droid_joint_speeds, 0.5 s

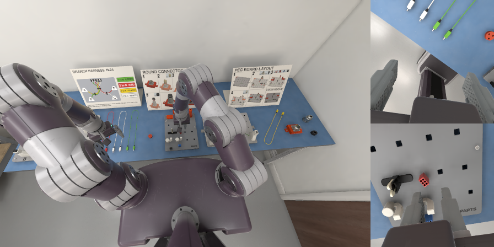R joints -25 54 9 101 -3 16 29, 416 -23 95, 0 -2 -100, -1 -100 2, 27. L joints 32 8 34 116 0 22 -6, 306 345 226, 0 0 -100, 45 -89 0, 94. Torso joints 875. Base. Camera 8 -4 871, 49 -5 -87, -9 -100 0

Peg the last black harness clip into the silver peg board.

[-0.24, 0.25, -0.07, -0.35, 0.01, 0.18, 0.23, 0.72, 0.00, 0.00, 0.00, 0.00, 0.00, 0.00, 0.01, 0.00, 0.000, 0.000, 0.000, 0.000]
